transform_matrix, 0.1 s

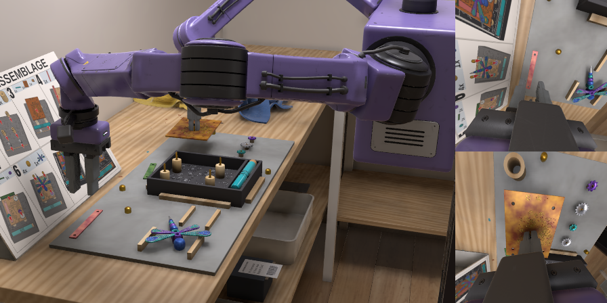R 534 -132 81, 0 0 -100, -93 -36 0, 3. L 599 280 88, 0 0 -100, -100 -6 -1, 25. Base. Camera 11 1278 597, 28 -89 -36, -95 -30 1
right matrix: 0.361 -0.933 0.003 0.534 -0.933 -0.361 -0.002 -0.132 0.003 -0.002 -1.000 0.081; gripper: 0.003
left matrix: 0.059 -0.998 0.005 0.599 -0.998 -0.059 0.003 0.280 -0.003 -0.005 -1.000 0.088; gripper: 0.025
base: 0.000 0.000 0.000

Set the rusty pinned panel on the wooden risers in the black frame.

right matrix: 0.613 -0.790 0.004 0.521 -0.790 -0.613 -0.001 -0.098 0.003 -0.003 -1.000 0.094; gripper: 0.000
